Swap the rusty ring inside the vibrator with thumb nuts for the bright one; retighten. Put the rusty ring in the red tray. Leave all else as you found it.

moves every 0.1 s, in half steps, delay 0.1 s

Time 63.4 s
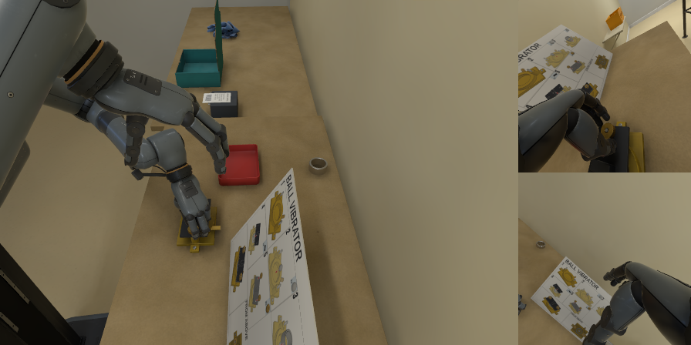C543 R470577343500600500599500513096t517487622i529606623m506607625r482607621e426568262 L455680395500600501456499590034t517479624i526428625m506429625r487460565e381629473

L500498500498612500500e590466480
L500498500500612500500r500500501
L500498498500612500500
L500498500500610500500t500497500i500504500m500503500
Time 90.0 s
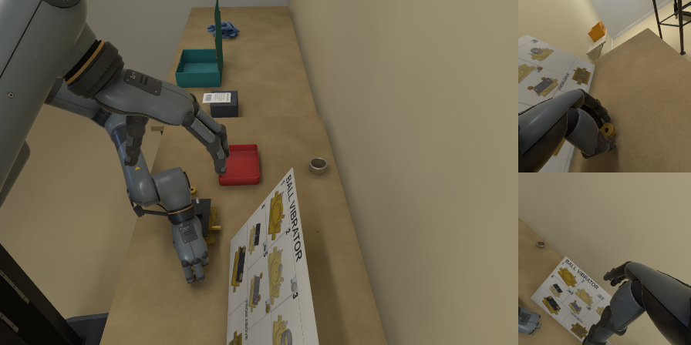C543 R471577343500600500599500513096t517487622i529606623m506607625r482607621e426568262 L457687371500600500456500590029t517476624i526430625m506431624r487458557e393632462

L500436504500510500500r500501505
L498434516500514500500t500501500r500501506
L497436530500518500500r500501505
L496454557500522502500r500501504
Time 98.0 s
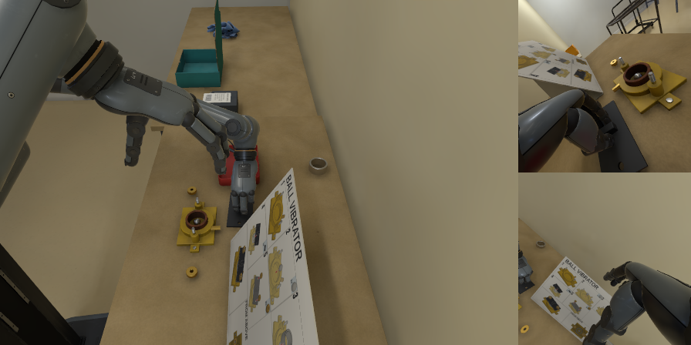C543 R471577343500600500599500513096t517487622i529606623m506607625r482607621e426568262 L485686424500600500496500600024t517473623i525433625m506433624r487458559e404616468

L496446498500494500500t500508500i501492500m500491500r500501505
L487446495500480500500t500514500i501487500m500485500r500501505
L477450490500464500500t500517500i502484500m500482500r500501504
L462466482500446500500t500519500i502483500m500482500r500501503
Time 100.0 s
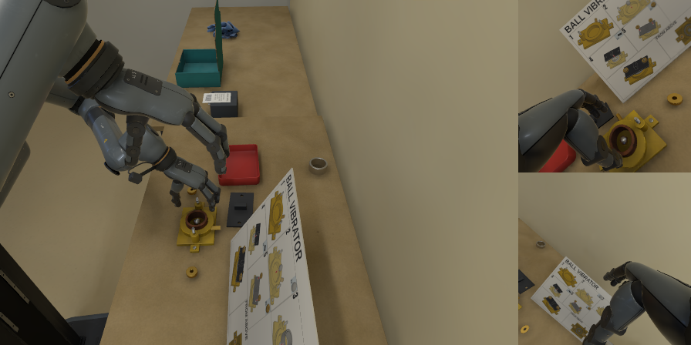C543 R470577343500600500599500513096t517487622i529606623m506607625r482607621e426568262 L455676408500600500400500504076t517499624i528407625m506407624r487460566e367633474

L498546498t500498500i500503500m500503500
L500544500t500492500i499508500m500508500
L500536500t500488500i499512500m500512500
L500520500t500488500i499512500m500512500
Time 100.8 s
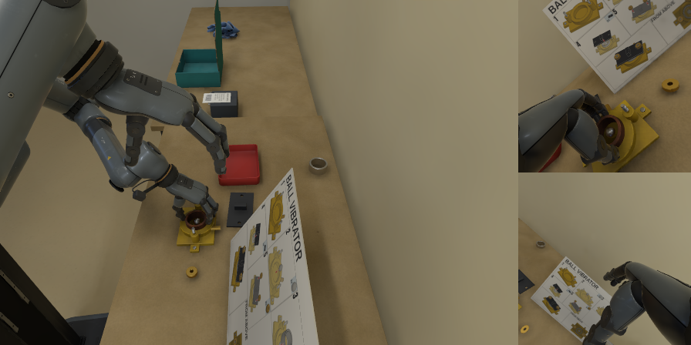C543 R471577343500600500599500513096t517487622i529606623m506607625r482607621e426568262 L454686408500600500400500504055t516490624i527418625m506419625r487460566e365636472

Lt502481498i499509499m500508498
L500498500m500508498r500500497
L500482500t502481498i499511499m500510498r500500497e509492507
L500462500
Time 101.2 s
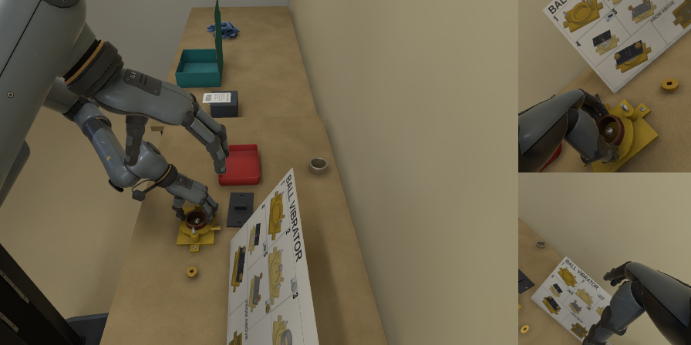C543 R471577343500600500599500513096t517487622i529606623m506607625r482607621e426568262 L454686408500600500400500504053t517488624i527418625m506419624r487460563e365635473

L500448500r500500497
L500442502t501481497r500500497
L503442510500498500500
L511446523502494500500
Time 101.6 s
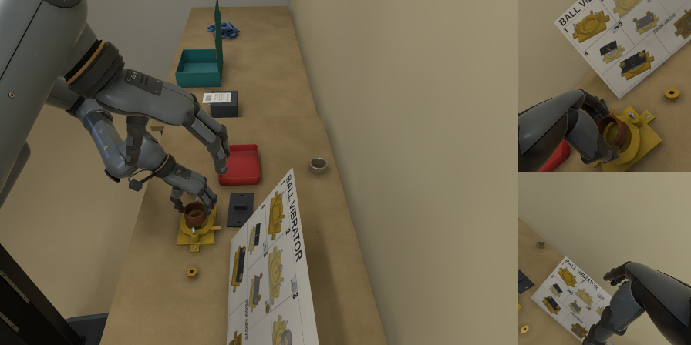C543 R471577343500600500599500513096t517487622i529606623m506607625r482607621e426568262 L454674408500600500400500504052t517488624i527419625m506420624r487460559e367632475

L522464552502488502500r500499498
L532482577500482502500e496472523
L538494592500478500500e492472523
L540498594500476500500r500499499e492478519
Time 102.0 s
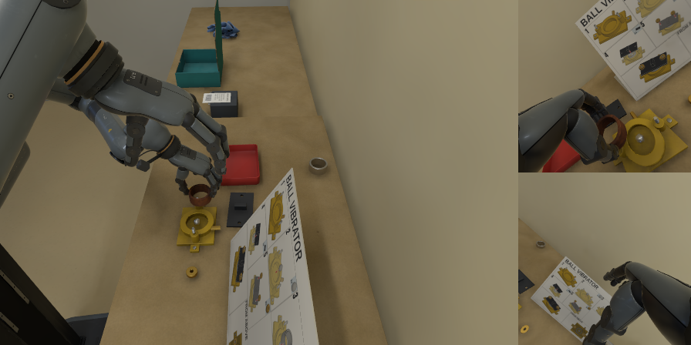C543 R471577343500600501599500513096t517487622i529606623m506607625r482607621e426568262 L460668421499600500400499493052t516488624i527419625m506420624r487459557e367627479

L540500594500476500500
L540500594502476500500
L540500592502478500500
L540500594500478500500
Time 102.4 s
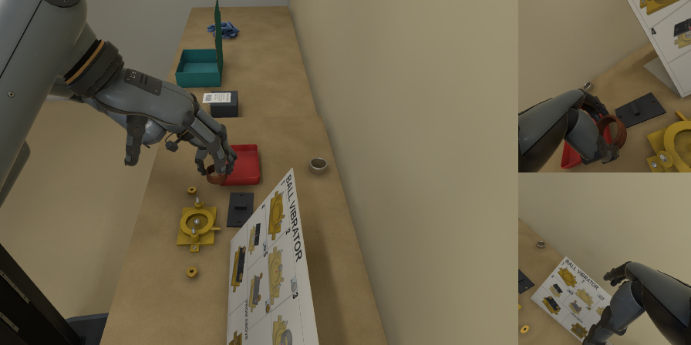C543 R471577343500600500599500513096t517487622i529606623m506607625r482607621e426568262 L470668445499600500404499473052t516488624i527419625m506420624r487458556e367624481

L540498594500476500500
L538500592502476498500
L533512579502480498500e514494500
L527524561502484500500
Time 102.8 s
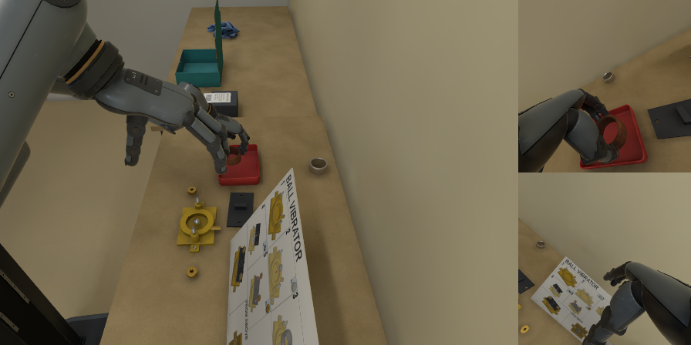C543 R471577343500600500599500513096t517487622i529606623m506607625r482607621e426568262 L478668463500600500409500458052t516488624i527419625m506420624r487458556e369623482

L516532534
L503536510
L498522498
hold
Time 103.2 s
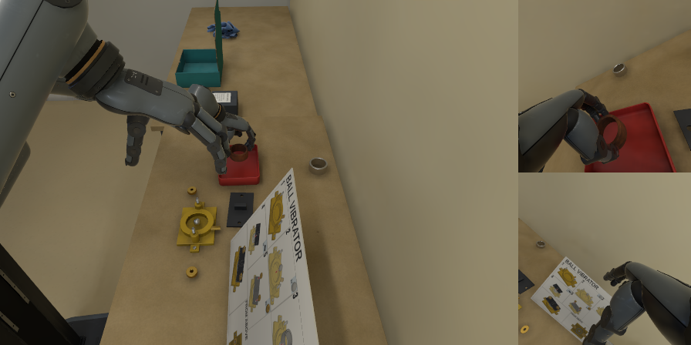C543 R471577343500600500599500513096t517487622i529606623m506607625r482607621e426568262 L481676469499600500411500454052t516488624i527419625m506420624r487458556e371624480

Lt503481498r500499500
L500498500
L500500500
L500512500
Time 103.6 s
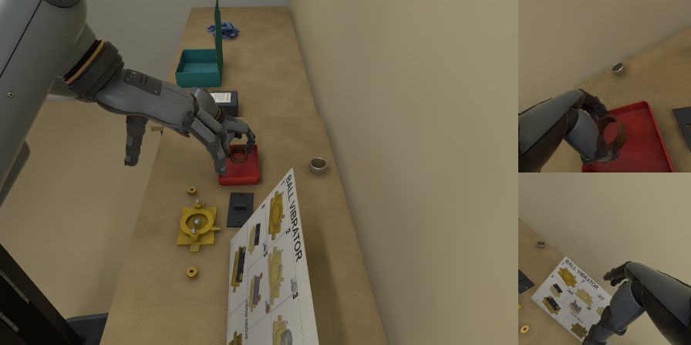C543 R471577343500600500599500513096t517487622i529606623m506607625r482607621e426568262 L481676469500600500411500454052t517488624i527419625m506420624r486457556e371624480

L500526500
L500538498498500498500
L498544498
L498540498
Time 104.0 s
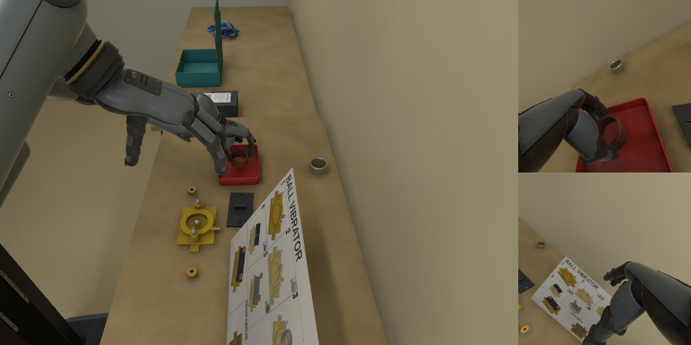C543 R471577343500600500599500513096t517487622i529606623m506607625r482607621e426568262 L481682469500600500411500454052t517488624i527419625m506420624r486457556e370627478

L500526498
L500512498
hold
hold
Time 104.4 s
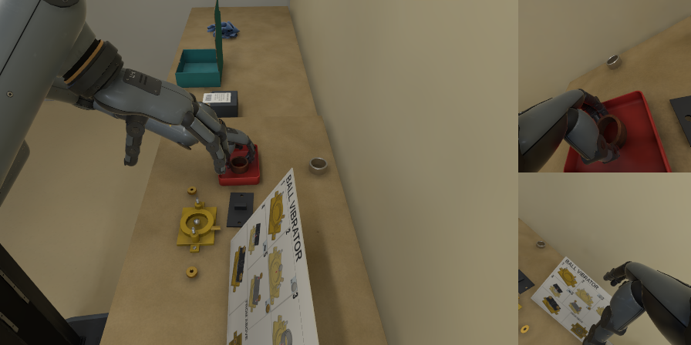C543 R470577343500600501599500513096t517487622i529606623m506607625r482607621e426568262 L481686469501600500411501454052t517488624i527419625m506420624r486457556e370629477

hold
L500500502500500500500t501480498
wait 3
L500498500
hold
hold
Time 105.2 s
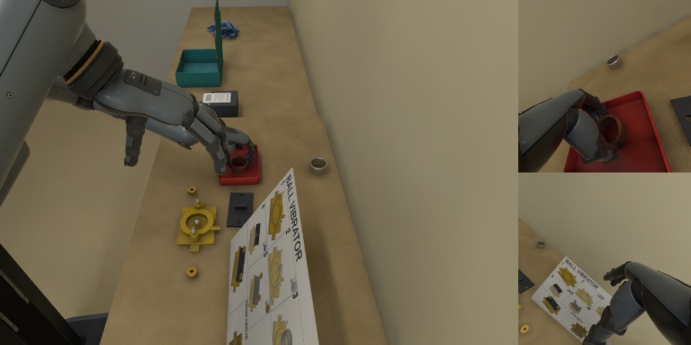C543 R471577343500600500599500513096t517487622i529606623m506607625r482607621e426568262 L481686469501600500411501454052t517488624i527419625m506420624r486457556e370629477

hold
L500506500t500486498i500507499m500506499
L498508498500500502500t500496500i500502500m500502500
L498508498t500501500i500499500m500499500
Lt500502500i500499500m500499500
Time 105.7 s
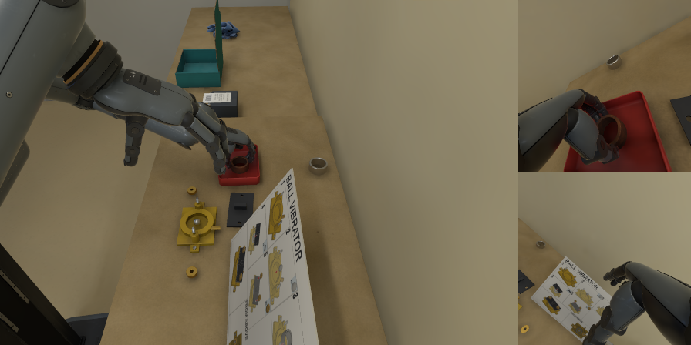C543 R470577343500600501599500513096t517487622i529606623m506607625r482607621e426568262 L481686469500600500411500454054t517489624i527418625m506419625r486457556e370629477

Lt500502500i500498500m500498500
Lt500502500i500498500m500498500
Lt501506500i501494500m500493500r500501502
L498496500i501494500m500492500r500502506
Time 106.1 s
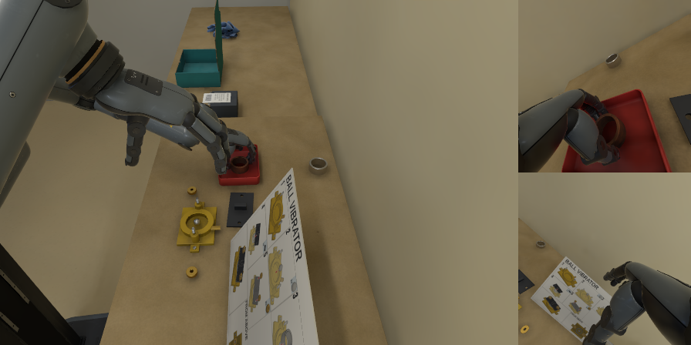C543 R471577343500600500599500513096t517487622i529606623m506607625r482607621e426568262 L481688469500600500411500454059t516492624i527416625m506417625r486457556e370629477

L500482500m500494500r500503507
L500466500t500502500r500502506
L500456502t500506500i501494500m500494500r500501505
L503452506500496500500r500500503
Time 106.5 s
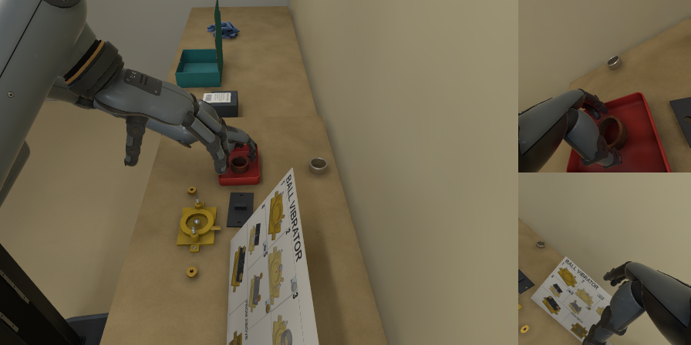C543 R471577343500600500599500513096t517487622i529606623m506607625r482607621e426568262 L481681469500600500411500454072t517498624i528410625m506409625r487460564e370627478

L509456523500488500500
L517464542500478500500t500501500
L525480562500468500500r500500501
L530496573500462502500
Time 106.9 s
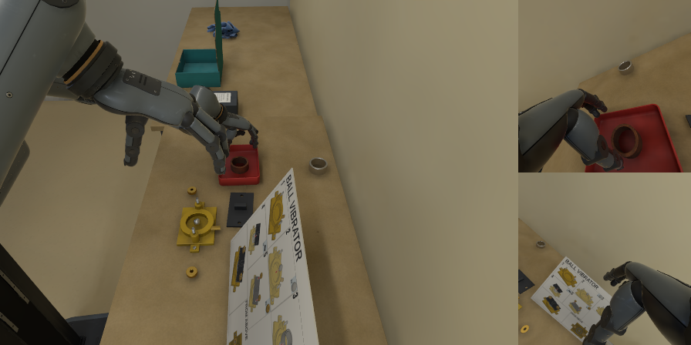C543 R470577343500600500599500513096t517487622i529606623m506607625r482607621e426568262 L483674476501600500418500443080t517502624i528405625m506405625r487460566e374625479

L533502579500458502500e547496487
L533502579500458500500
L531500579502460500500
L532500577502460500500
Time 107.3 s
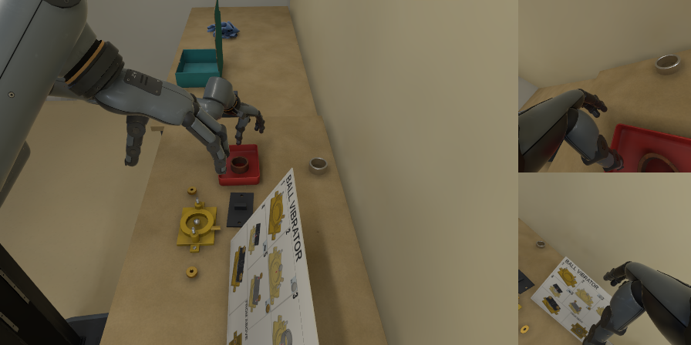C543 R471577343500600500599500513096t517487622i529606623m506607625r482607621e426568262 L490674494500600499439499420080t517502624i528405625m506405625r487460567e385624475

L532502575502460500500
L530502569502464500500
L522500552502474500500
L514500533502482500500
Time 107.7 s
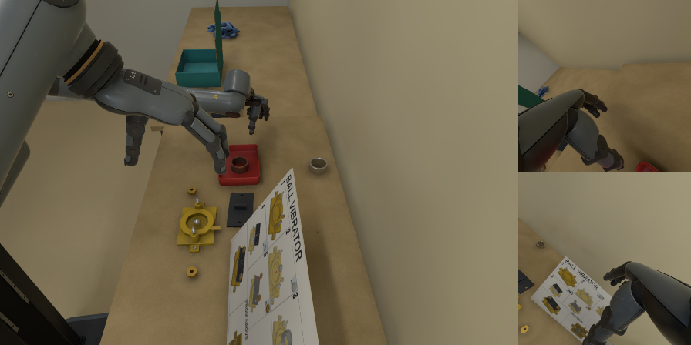C543 R471577343500600500599500513096t517487622i529606623m506607625r482607621e426568262 L497674509500600499464499407080t517502624i528405625m506405625r487460567e399621469

L506500515502490500500
L501498506
hold
hold
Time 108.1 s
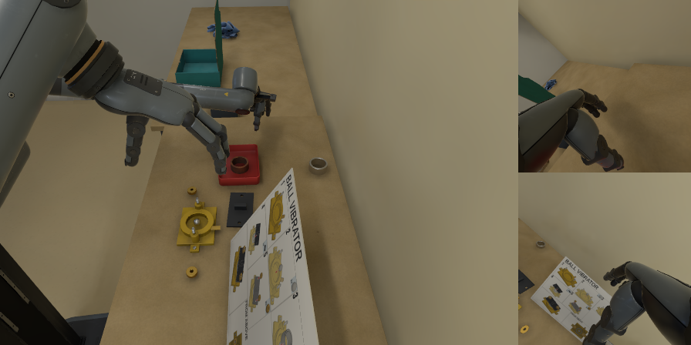C543 R470577343500600500599500513096t517487622i529606623m506607625r482607621e426568262 L498674513500600499470499405080t517502624i528405625m506405625r487460567e402620467

B500500499
B504500490
B511500473
L506500495 B518499454
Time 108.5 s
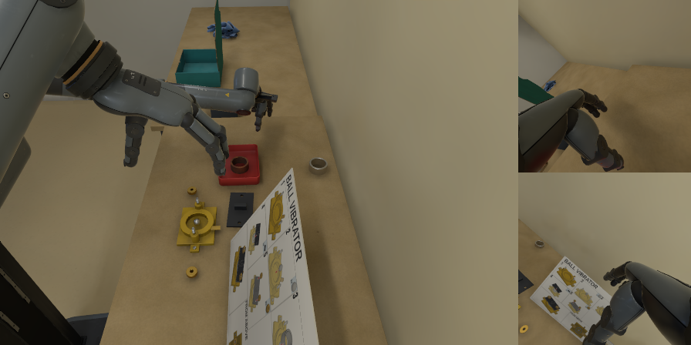C543 R471576338500600500600500508096t517487622i529606623m506607625r482607621e424568260 L507673506501600499465500406080t517502624i528405625m506405625r487460567e407620466

R509504493 B522499442
L509502491 B524499439
B522499444
R494498501 B518499454
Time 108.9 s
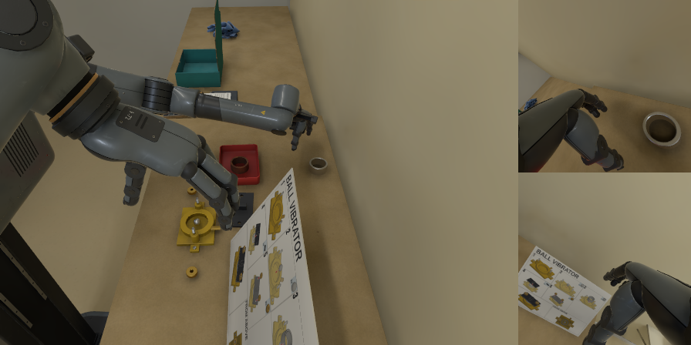C543 R476578317499600501600501492096t517487622i529606623m506607625r482607621e414568248 L539674477500600500451500413080t517502624i528405625m506405625r487460567e434620453

L492496505 B512499471
L493496507
R497498506 L495498509
hold
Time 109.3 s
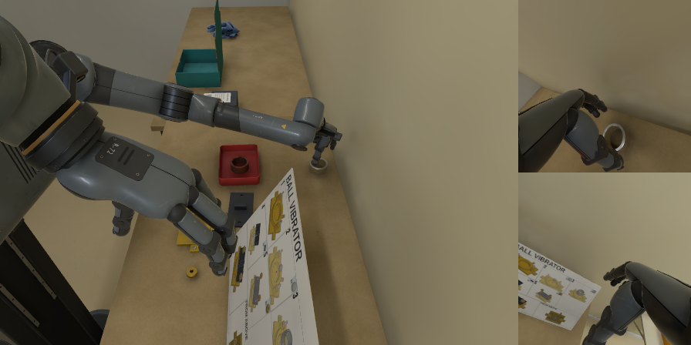C543 R476577311500600501599500487096t517487622i529606623m506607625r482607621e411568245 L546673468500600500446500416080t517502624i528405625m506405625r487460567e442620449

R498498504 L498500502
hold
hold
hold
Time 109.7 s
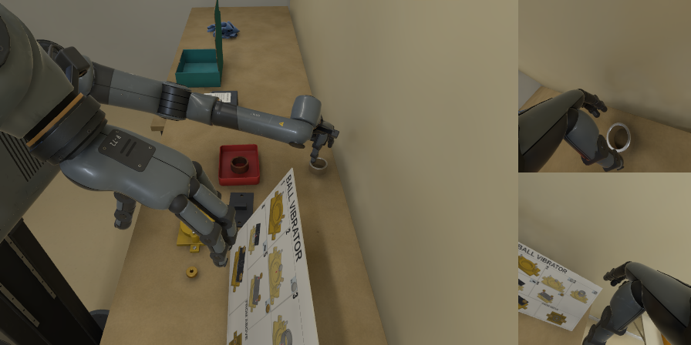C543 R476577312500600501599500487096t517487622i529606623m506607625r482607621e412568245 L546674468500600500447500415080t517502624i528405625m506405625r487460567e441620449

hold
hold
hold
L502508498
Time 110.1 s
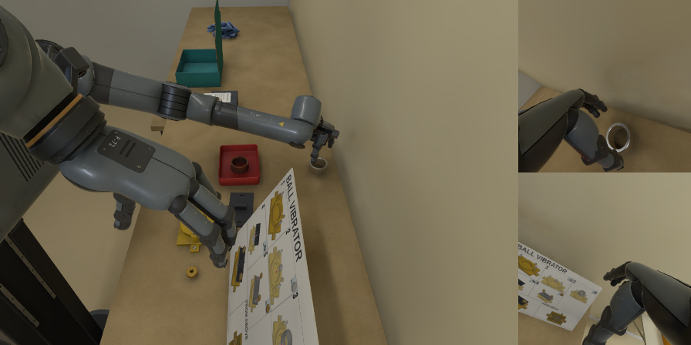C543 R476577312500600500599500487096t517487622i529606623m506607625r482607621e412568245 L546674469500600500447500415080t517502624i528405625m506405625r487460567e441620449

L502516496
L501516494
L502514496
hold
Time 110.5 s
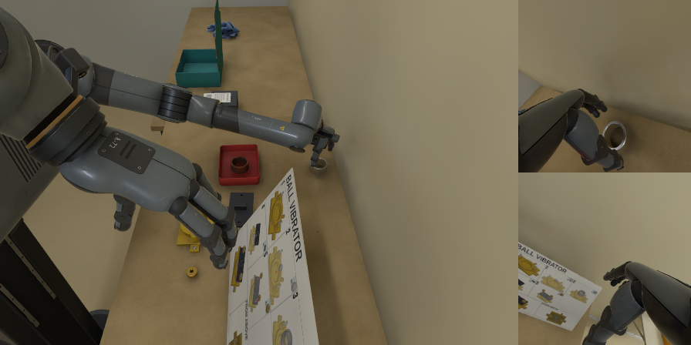C543 R476577312500600501599500487096t517487622i529606623m506607625r482607621e411568245 L546677467500600500446500416080t517502624i528405625m506405625r487460567e442620448

L500502500
hold
hold
L497510506502502500500t500498500i500501500m500502500
L493524513t500490501i500505501m500505500r500500498
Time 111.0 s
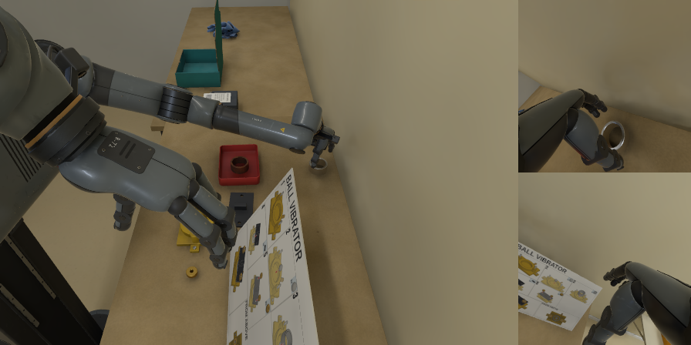C543 R476577312500600501599500487096t517487622i529606623m506607625r482607621e411568245 L546678468500600500446500416080t517501624i528405625m506405625r487460567e442621447

L495534513t500496500i500502500m500502500r500500499
L498536504t500489501i500506501m500506500r500500498
L500532500t500500499i500502499m500504500r500500501
L500526500t500495499i499507499m500509500
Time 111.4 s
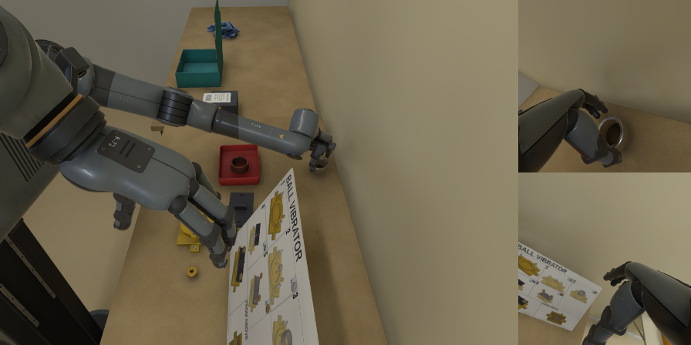C543 R476577312500600500599500487096t517487622i529606623m506607625r482607621e411568245 L546685470500600500446500416065t517492624i527411625m506411625r487460565e442622445

L500514500t500494499i499508499m500512500
Lt500490500i499512500m500512500
Lt500498500i500502500m500501500
Lt500485499i500505500m500505499r500500498
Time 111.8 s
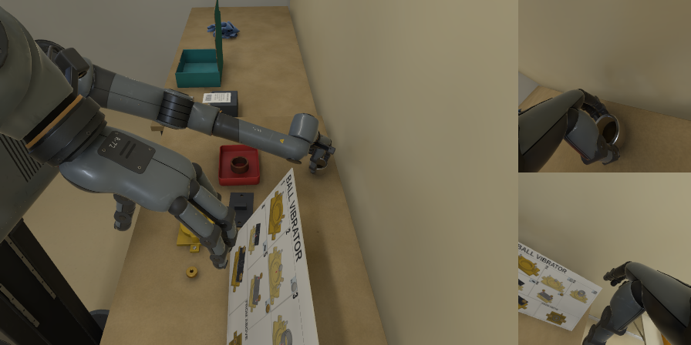C543 R476577312500600500599500487096t517487622i529606623m506607625r482607621e411568245 L546687470500600500446500416055t517490624i527418625m506419625r487460567e442622444

Lt502472495i499511499m500511497r500500497
Lt502466492i499515498m500516495
Lt503468493i499516498r500500497
Lt503466492i498519497m500519495r500500497
hold
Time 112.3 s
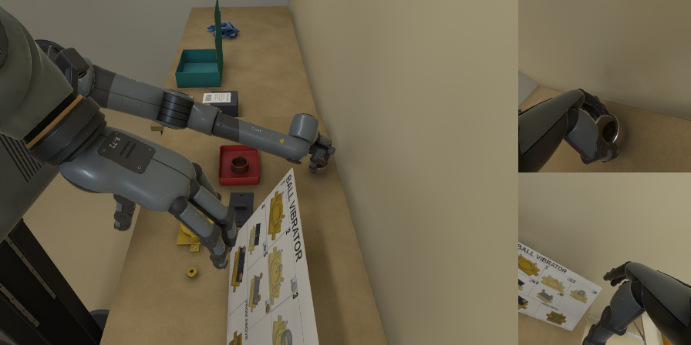C543 R476577312500600501599500487096t517487622i529606623m506607625r482607621e411568245 L546687470500600500446500416051t517486624i527419625m506419624r487460562e442622444

Lr500500497
hold
hold
L498480500r500499498
L498460500
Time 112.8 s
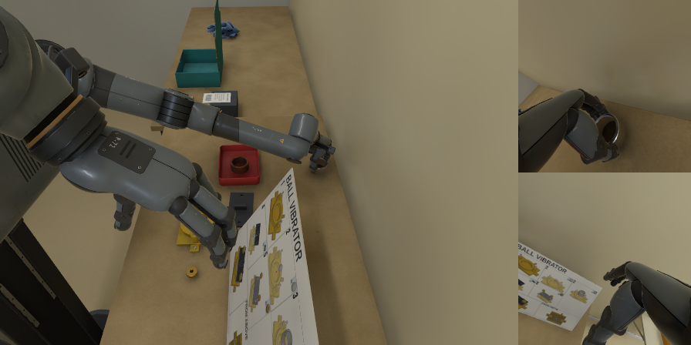C543 R476577312500600501599500487096t517487622i529606623m506607625r482607621e411568245 L546686470500600500446500416051t517487624i527419625m506419624r487460559e442622445

L500448502
L496444500500502500500r500499498
L485440494500504500500
L473442491500506500500
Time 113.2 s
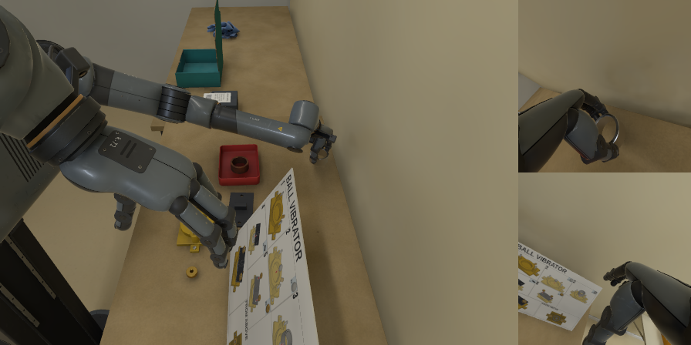C543 R476577312500600501599500487096t517487622i529606623m506607625r482607621e411568245 L544673469500600501444501417051t517487624i527419625m506419624r487458557e439621451

L452454481500512500500e450506558
L431468471500518500500e431510566
L414484467498522502500
L408492464498524502500
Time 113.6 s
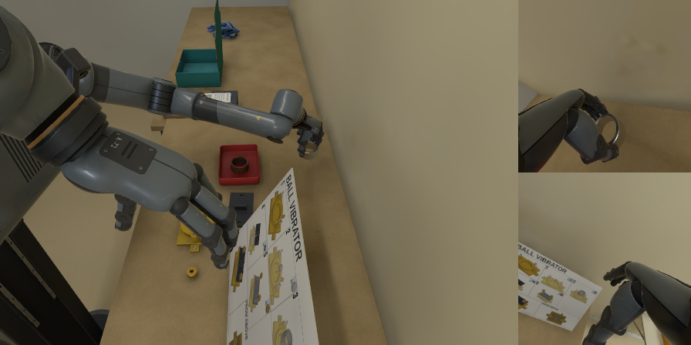C543 R476577312500600501599500487096t517487622i529606623m506607625r482607621e412568245 L531667463501600501434501424051t517487624i527419625m506419624r487458556e425624464

L407498462498524500500
L407498462498524500500
L409498458500526502500e422490539
L412498453500526502500e429486534
